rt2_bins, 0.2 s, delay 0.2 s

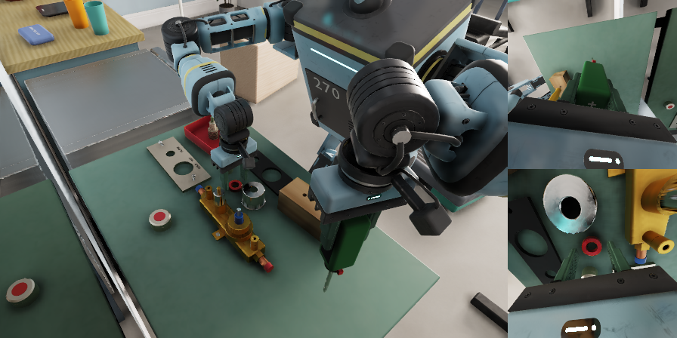R 413 -65 870, 0 -1 -100, 100 3 0, 53. L 499 327 1137, -1 0 -100, 93 -37 -1, 42. Base. Camera 767 456 1517, -45 -56 -69, -79 61 2

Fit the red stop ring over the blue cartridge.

0 128 128 127 126 129 128 133 128 128 128 128 128 128 186 128 128 128
